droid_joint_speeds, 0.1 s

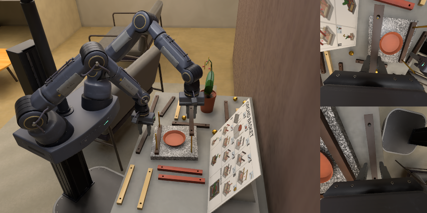R joints -54 73 -5 89 -13 35 139, 326 170 29, 0 -1 -100, -96 -26 1, 34. L joints 7 43 7 81 -29 59 -50, 549 249 162, -1 0 -100, -90 -44 1, 19. Torso joints 573. Base. Camera 955 -640 937, -44 68 -59, 86 50 -6

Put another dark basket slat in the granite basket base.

[-0.01, 0.08, -0.02, -0.01, 0.00, -0.10, 0.01, 1.00, 0.04, 0.03, 0.01, 0.03, 0.01, -0.08, -0.02, 1.00, 0.000, 0.000, 0.000, 0.00]
